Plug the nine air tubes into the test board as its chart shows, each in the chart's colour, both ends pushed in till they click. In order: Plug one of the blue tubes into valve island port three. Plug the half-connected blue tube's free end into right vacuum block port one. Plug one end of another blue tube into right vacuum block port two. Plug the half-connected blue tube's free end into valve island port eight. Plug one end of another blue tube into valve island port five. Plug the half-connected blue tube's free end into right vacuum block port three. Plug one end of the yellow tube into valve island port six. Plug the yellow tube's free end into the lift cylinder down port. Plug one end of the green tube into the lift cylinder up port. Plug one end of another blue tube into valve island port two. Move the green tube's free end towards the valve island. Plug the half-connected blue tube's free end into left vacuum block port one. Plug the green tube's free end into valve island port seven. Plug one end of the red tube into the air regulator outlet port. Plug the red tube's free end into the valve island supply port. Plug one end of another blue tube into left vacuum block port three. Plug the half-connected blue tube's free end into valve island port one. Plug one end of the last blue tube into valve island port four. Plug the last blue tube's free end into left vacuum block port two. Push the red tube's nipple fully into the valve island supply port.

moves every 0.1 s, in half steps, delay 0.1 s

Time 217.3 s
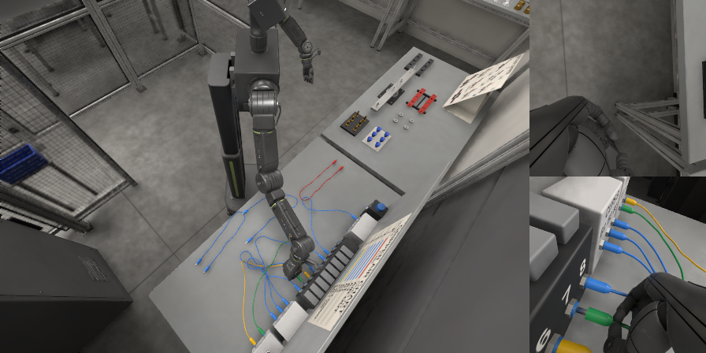C563 R541778273538592487420525445000t514532591i516543592m505538553r492536547l482535543e511724360 L580757545508536407471412464009t514476590i515445591m506464562r492466555l482467550e513671588

R515498484
R518498481
R519500480
R518498481500500500500
hold
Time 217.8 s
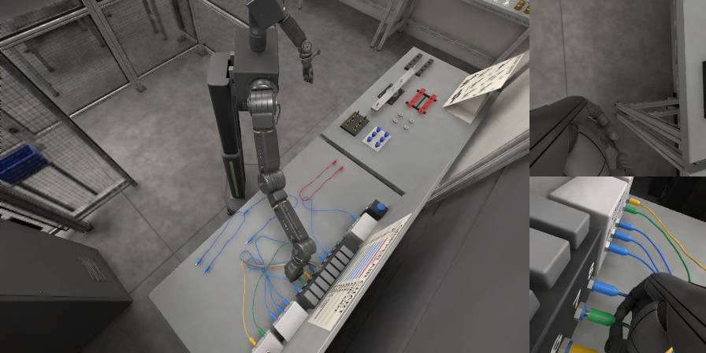C563 R543778271538591487420525445000t514533590i516544592m505538553r492536547l482535543e513721358 L579757546508535407470412464009t514476590i515445591m506464562r492466555l482467550e514671588

hold
hold
hold
hold
R506500495t502507496i502491495m500500501l500500501
R500500500t502500498i501499498m500500503r500498502
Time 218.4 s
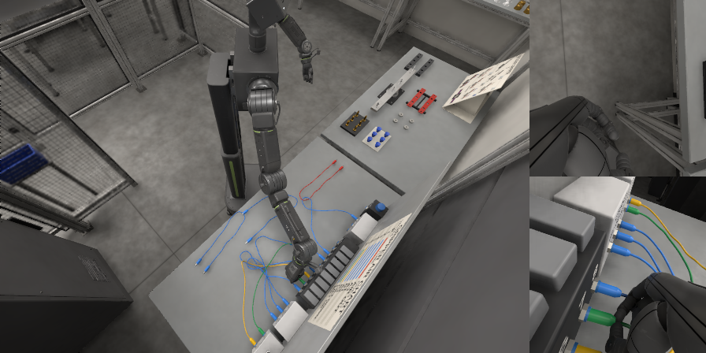C563 R544778271538591487420526445000t513533590i516544592m505538553r492536547l482535543e514720357 L579757546508535407470412464009t514476590i515445591m506464562r492466555l482467550e513671588

R496498504t501493500i499508500m500499507r500498506l501499504
R493494507t501491501i499511500m500499508r500499505l501498506
R485484511t501490502i499511500m500499506r500500503
R481470515499498501500t500495500i498508500r500500502
R494456517495492507500t500499499i499506500m500500502l500500502
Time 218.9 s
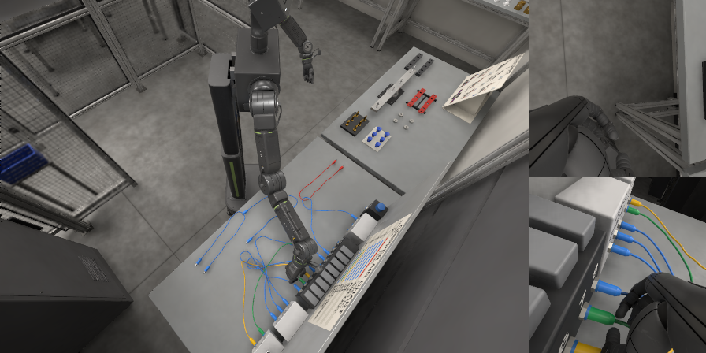C563 R543777271538591487421525445008t514525591i515554591m505536561r492534552l482533548e512722359 L580757545508536407471412463009t514476590i515445591m506464562r492466555l482467550e513671588

R513444518491486511500i500501500r500500502
R547444528486478518500i500498500
R571448543482470522500i500497500r500500502
R586458565478464523500
R591468585476460521500e508536560
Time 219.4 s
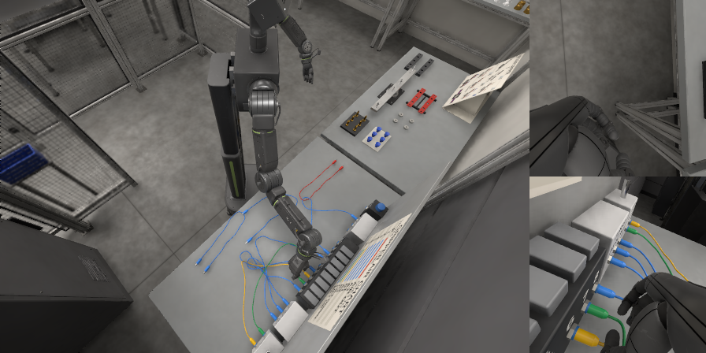C563 R547767276532594484425514435010t514523590i514557591m505536563r492534555l482533550e510726363 L580757545508536407471412463009t514476590i515445591m506464562r492466555l482467550e513671588

R588476601475458517500e518546586
R585482612475456514500e519546599
R582486617478454512500
R578490621481454509500
R573496623486452505500
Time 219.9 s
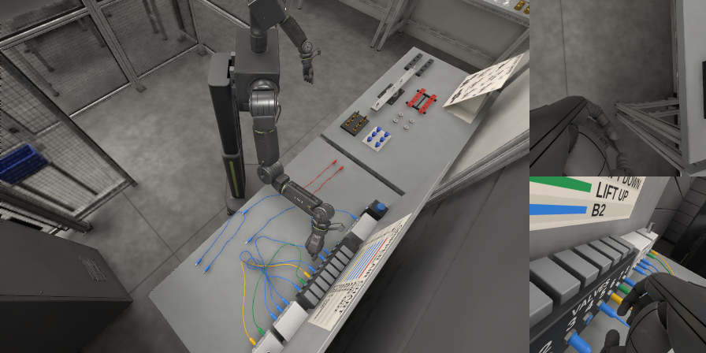C563 R565762295525594476447493416010t514523590i514556591m505536563r492534556l482533550e512734378 L580757545508536407471412463009t514476590i515445591m506464562r492466555l482467550e513671588

R569500624489450502500
R563502624494448500500e459516550
R558502623497446497500e457512542
R552504623503446497500e457508533
R546506620506448497500e459506526
